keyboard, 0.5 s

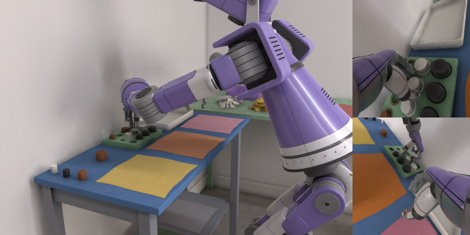R 79 361 1449, 0 100 0, -100 0 -5, 50, tips 15 15 124, 23 79 125, 6 79 125, -10 40 66. L -189 434 1380, 0 100 0, 31 0 -95, 43, tips 15 -18 124, 23 -76 125, 6 -76 125, -10 -40 66. Base. Camera 484, -1 27 96, 100 2 0

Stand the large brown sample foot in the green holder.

L> a18 r34 s42 q2 z11 thumb 0 2 0 index 0 -2 0 middle 0 -2 0
